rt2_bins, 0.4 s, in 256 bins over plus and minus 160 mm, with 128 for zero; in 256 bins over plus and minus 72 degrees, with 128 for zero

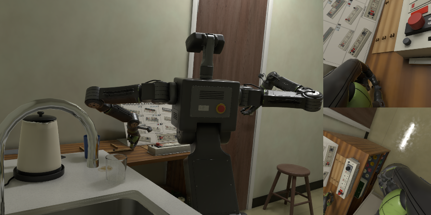R 237 -317 332, 8 94 -34, 34 -34 -88, 96, tips 15 -12 123, 21 106 124, 4 106 125, -13 107 122, -28 104 102. L 400 280 18, 9 19 -98, -90 44 0, 1, tips 18 -34 106, 18 -57 107, 7 -44 68, -10 -41 60, -21 -40 54. Base. Camera -1418 559 534, 96 -23 -14, -23 -97 6

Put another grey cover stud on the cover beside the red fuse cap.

0 128 128 128 128 128 128 0 128 128 128 128 128 128 128 128 128 128 128 128 128 128 128 145 139 130 158 113 121 254 128 128 128 128 128 128 128 128 128 128 128 128 128 128 128 128 128 128
